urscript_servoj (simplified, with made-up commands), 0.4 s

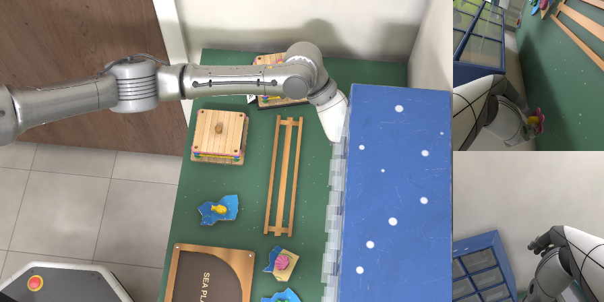R joints 68 59 -43 136 -144 90 -51, 580 -92 397, 53 58 -63, 81 -56 17, 104, tips 9 -10 133, 25 112 135, 7 113 135, -11 113 131. L joints 35 40 -9 65 74 -59 -94, 787 444 59, 58 14 -80, -24 97 0, 1, tips 17 -38 134, 17 -65 135, 7 -47 72, -11 -44 63. Torso joints 707. Base. Camera 649 -185 1348, -10 41 -90, 99 9 -7
right: servoj([1.1940, 1.0338, -0.7552, 2.3765, -2.5121, 1.5758, -0.8937])
right: rq_move(0)
right: set_thumb([0.009, -0.010, 0.133])
right: set_index([0.025, 0.112, 0.135])
right: set_middle([0.007, 0.113, 0.135])
right: set_ring([-0.011, 0.113, 0.131])
left: servoj([0.6190, 0.6942, -0.1637, 1.1341, 1.2872, -1.0314, -1.6479])
left: rq_move(251)
left: set_thumb([0.017, -0.038, 0.134])
left: set_index([0.017, -0.065, 0.135])
left: set_middle([0.007, -0.047, 0.072])
left: set_ring([-0.011, -0.044, 0.063])
set_torso([0.707])
set_base([0.000, 0.000, 0.0000])

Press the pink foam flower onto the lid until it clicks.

right: servoj([1.1938, 1.0337, -0.7557, 2.3752, -2.5124, 1.5754, -0.8941])
left: servoj([0.4013, 0.8335, -0.0564, 1.4624, 1.4215, -1.1643, -1.6445])
left: rq_move(255)
left: set_thumb([0.017, -0.050, 0.130])
left: set_index([0.019, -0.053, 0.131])
left: set_middle([0.007, -0.048, 0.069])
left: set_ring([-0.011, -0.046, 0.061])
set_base([0.000, 0.000, -0.0005])
